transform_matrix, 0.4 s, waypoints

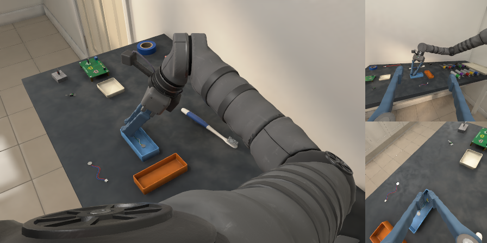R 603 -185 36, 16 55 -82, 96 -27 0, 10. L 476 111 218, 11 -99 -7, -99 -11 -8, 124. Camera -9 -274 586, 74 -4 -67, -8 -100 -3
right matrix: 0.219 0.963 0.159 0.603 0.787 -0.271 0.555 -0.185 0.577 0.003 -0.817 0.036; gripper: 0.010
left matrix: -0.069 -0.991 0.114 0.476 -0.078 -0.109 -0.991 0.111 0.995 -0.077 -0.070 0.218; gripper: 0.124

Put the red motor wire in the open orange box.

right matrix: 0.219 0.963 0.159 0.582 0.787 -0.271 0.555 -0.182 0.577 0.004 -0.817 0.081; gripper: 0.007
